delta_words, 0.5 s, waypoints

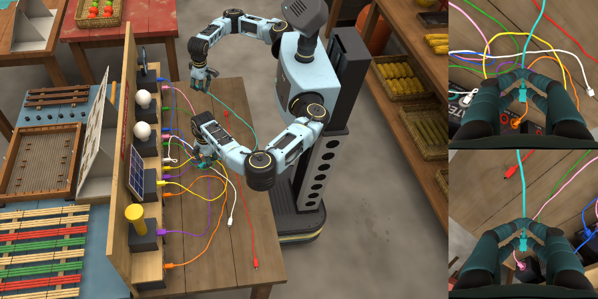R -102 1081 1188, 1 100 1, -49 1 -87, 0, tips 19 -4 130, 19 4 132, -19 11 131, -19 -11 130. L -73 1131 827, 1 100 -1, 71 -1 -71, 0, tips 19 2 130, 19 -6 132, -19 -12 131, -19 11 130. Base. Camera 1229, 0 79 62, 100 0 0

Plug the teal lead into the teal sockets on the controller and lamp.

R left 89 up 34 near 145 tipnear 1 ccw 37t500533474i500453450m500454458r500546458 L left 99 down 51 away 96 tipaway 1 cw 36t500467473i500547451m500546458r500455458 B500500500
